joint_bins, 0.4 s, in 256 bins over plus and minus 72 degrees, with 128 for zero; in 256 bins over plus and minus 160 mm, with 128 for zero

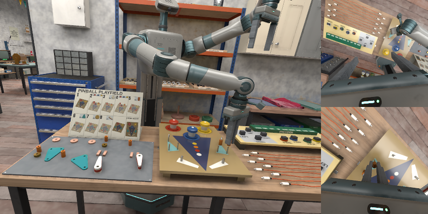R joints 76 2 -88 52 -102 82 46, 728 19 106, 0 0 -100, 8 -100 0, 15. L joints 121 35 -97 83 -66 103 -130, 631 232 533, 0 0 -100, 0 -100 0, 128. Torso joints 833. Base. Camera 1130 -598 452, -82 48 -30, 48 87 7

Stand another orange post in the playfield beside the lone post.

125 126 127 123 127 125 125 0 128 128 128 128 128 128 128 255 128 128 128 128
